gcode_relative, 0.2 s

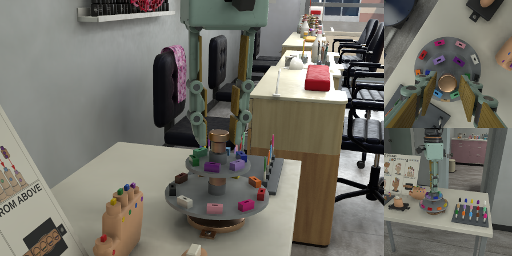R 662 -100 1012, 0 0 -100, 89 46 0, 44. Camera 515 586 1215, 26 -93 -28, -96 -27 2

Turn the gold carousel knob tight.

G91 G1 X0.6 Y-0.2 Z-0.1 A0.0 B0.0 C17.9 S44.0
